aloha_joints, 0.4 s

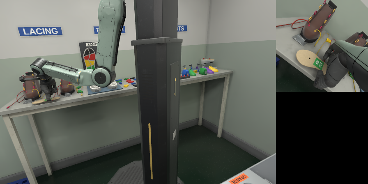R joints -22 8 100 -33 -83 53, 603 99 833, 6 -4 -100, 83 -56 7, 29, tips 22 23 128, 22 90 130, 8 53 89, -13 48 79. Torso joints 670. Base. Camera -320 540 1111, 48 -82 -31, -87 -49 -7
[-0.385, 0.133, 1.741, -0.584, -1.446, 0.920, 0.25, 0.022, 0.023, 0.128, 0.022, 0.090, 0.130, 0.008, 0.053, 0.089, -0.013, 0.048, 0.079, 0.670, 0.000, 0.000, 0.000]

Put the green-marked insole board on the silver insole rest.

[-0.385, 0.148, 1.800, -0.580, -1.506, 0.880, 0.25, 0.022, 0.023, 0.129, 0.022, 0.089, 0.130, 0.008, 0.053, 0.089, -0.013, 0.048, 0.079, 0.670, 0.000, 0.000, 0.000]
